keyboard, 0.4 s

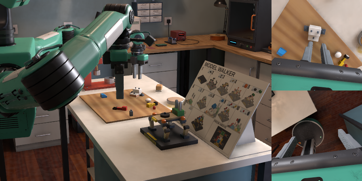R -51 314 1086, 0 100 0, 7 0 -100, 110. L 4 509 1990, -1 100 -1, 85 0 -53, 22. Base. Camera 1425, 0 28 96, 100 1 0

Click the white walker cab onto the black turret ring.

L> a4 f32 w12
